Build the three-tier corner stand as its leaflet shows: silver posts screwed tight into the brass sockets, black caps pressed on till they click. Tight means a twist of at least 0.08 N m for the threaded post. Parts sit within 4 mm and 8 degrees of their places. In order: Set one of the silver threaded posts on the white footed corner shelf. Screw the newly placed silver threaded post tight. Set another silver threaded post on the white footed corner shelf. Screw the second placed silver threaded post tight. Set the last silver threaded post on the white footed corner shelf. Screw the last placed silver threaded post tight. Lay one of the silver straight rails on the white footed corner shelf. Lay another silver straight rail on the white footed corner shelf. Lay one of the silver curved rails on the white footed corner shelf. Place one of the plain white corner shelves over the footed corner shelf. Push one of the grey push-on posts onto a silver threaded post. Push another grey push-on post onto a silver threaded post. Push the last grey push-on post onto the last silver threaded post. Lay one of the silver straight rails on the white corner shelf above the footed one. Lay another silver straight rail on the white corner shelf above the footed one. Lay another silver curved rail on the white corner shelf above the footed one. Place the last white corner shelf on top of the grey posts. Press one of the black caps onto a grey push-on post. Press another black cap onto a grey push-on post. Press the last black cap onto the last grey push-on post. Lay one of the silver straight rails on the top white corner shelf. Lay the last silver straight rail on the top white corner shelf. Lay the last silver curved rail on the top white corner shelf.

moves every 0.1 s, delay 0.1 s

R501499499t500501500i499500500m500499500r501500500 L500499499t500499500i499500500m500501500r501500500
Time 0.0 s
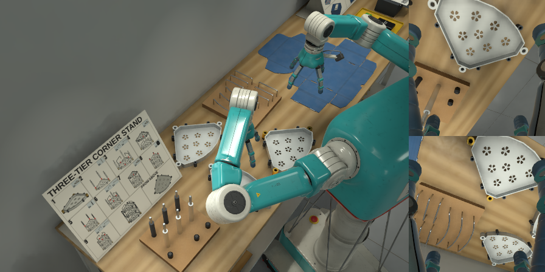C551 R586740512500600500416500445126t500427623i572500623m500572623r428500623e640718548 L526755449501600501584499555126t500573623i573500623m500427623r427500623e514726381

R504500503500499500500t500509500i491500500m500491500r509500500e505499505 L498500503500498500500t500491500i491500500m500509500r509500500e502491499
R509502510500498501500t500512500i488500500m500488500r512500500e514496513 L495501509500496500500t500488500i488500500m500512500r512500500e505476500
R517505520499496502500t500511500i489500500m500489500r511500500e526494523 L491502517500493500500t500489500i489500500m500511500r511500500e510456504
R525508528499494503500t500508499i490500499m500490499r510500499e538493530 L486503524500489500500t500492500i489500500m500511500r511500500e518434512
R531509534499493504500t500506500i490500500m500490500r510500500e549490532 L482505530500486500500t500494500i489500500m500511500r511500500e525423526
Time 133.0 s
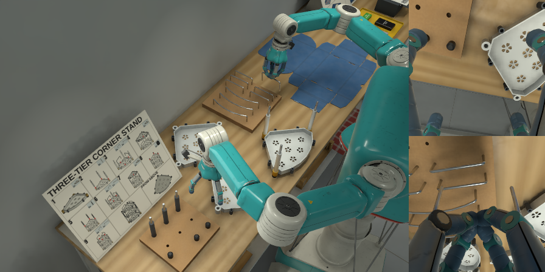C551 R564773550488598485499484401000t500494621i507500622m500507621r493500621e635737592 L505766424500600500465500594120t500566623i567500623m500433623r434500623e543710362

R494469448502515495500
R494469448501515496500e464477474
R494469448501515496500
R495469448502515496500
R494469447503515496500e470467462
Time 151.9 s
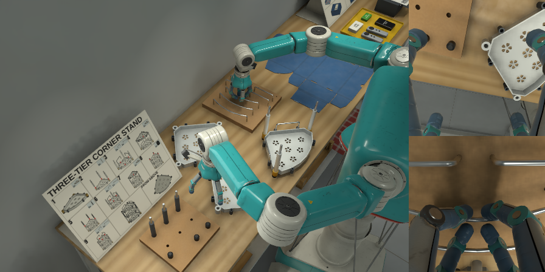C551 R535801550500600500515500401015t500486623i515500624m500514623r486500624e605743567 L505766424500600500465500594120t500566623i567500623m500433623r434500623e543710362

Rt500499499i500500499m500494499r506500499
Rm500494500r502500499
Rm500494500
Rt500508497i488500495m500493496r510500495
Rt500519490i473500484m500479484r524500484
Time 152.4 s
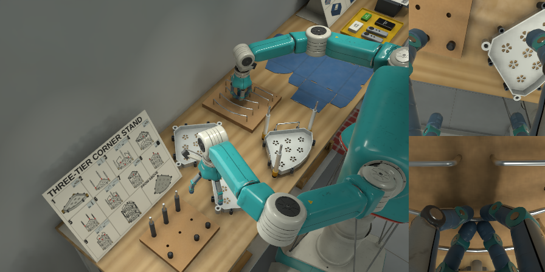C551 R535801550500600500515500401009t500486623i514500624m500509624r491500624e605743567 L505766424500600500465500594120t500566623i567500623m500433623r434500623e543710362

Rt500526483i463500471m500468470r535500470
Rt500522484i466500471m500470471r532500470
Rt500522483i466500470m500469470r533500469
Ri466500469m500469469r533500468
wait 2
R500493499
R500487499
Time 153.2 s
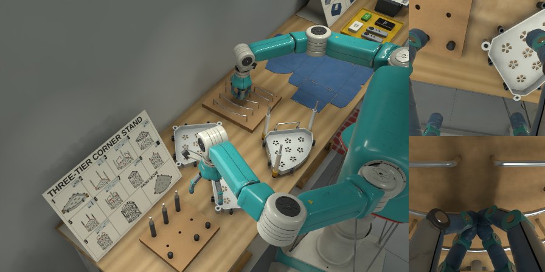C551 R535801550500600500515500401000t500493621i508500622m500505622r494500622e605743567 L505766424500600500465500594120t500566623i567500623m500433623r434500623e543710362

R500482499e501488502
R501481500
R502473498500499500500
R505464495500497500500
R511457486500492500500
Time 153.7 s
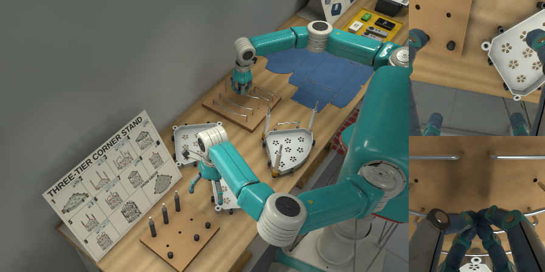C551 R535791550500600500516500401000t500493621i508500622m500505622r494500622e605737568 L505766424500600500465500594120t500566623i567500623m500433623r434500623e543710362

R519454477500486500500
R526460468500480500500
R532469461500476500500e509485509
R535476457500474500500e505489505
R536480455500473500500e502490502
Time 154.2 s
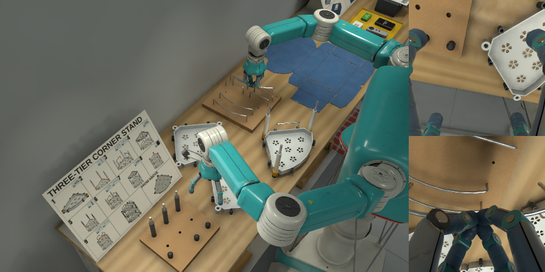C551 R546771536499600500544500410000t500493621i508500622m500505622r494500622e609728572 L505766424500600500465500594120t500566623i567500623m500433623r434500623e543710362

R535481455499473499500
R536480454499473499500
R536481455500473500500e496482492
R535480456500473500500e494478488
R536480455500473499500e490483483
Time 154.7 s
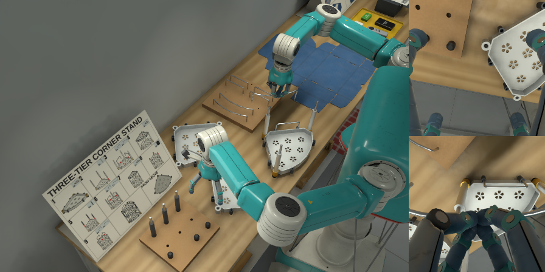C551 R566761512499600500583501444000t500493621i508500622m500505622r494500622e608721570 L505766424500600500465500594120t500566623i567500623m500433623r434500623e543710362

R536481454499473499500e487488479
R536485454499473499500e486489476
R536491455499473500500
R533509459499475499500
R527528466499479499500
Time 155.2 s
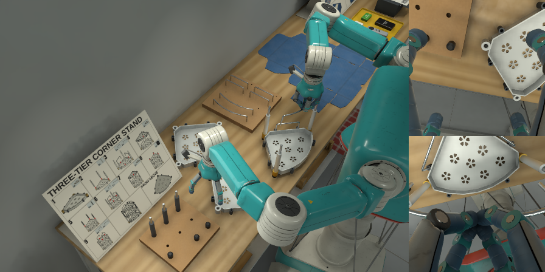C551 R586753488500600500600500492000t500493621i508500622m500506622r495500622e602713558 L505766424500600500465500594120t500566623i567500623m500433623r434500623e543710362

R516545480498488498500
R508553491498495498500
R504553497498498498500
R501547499
R501535500499500499500
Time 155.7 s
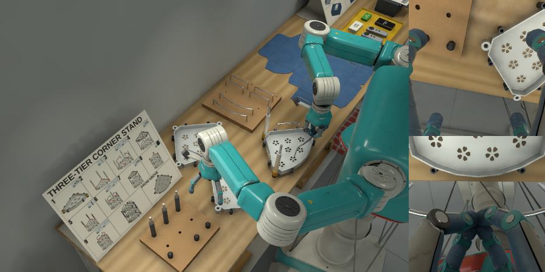C551 R594777478504600497599497514000t500493621i508500622m500506622r495500622e596729552 L505766424500600500465500594120t500566623i567500623m500433623r434500623e543710362

R501522500
R501510500
hold
hold
hold
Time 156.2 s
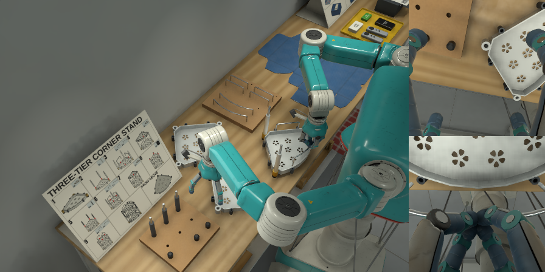C551 R594788478505600496599496514000t500493621i508500622m500506622r495500622e597736553 L505766424500600500465500594120t500566623i567500623m500433623r434500623e543710362

hold
R502502500
R504505500
R504507500
R502507499
R501504499
